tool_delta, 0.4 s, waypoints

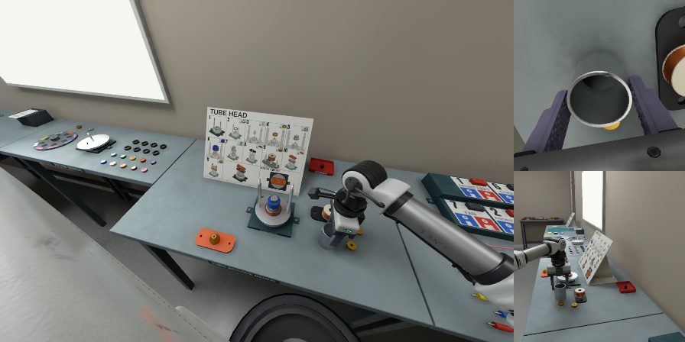R 226 481 254, 0 100 -1, 24 1 97, 58. Base. Camera 545, 0 68 74, 100 0 0

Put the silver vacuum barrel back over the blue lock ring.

R515499453500500500490 B500500500
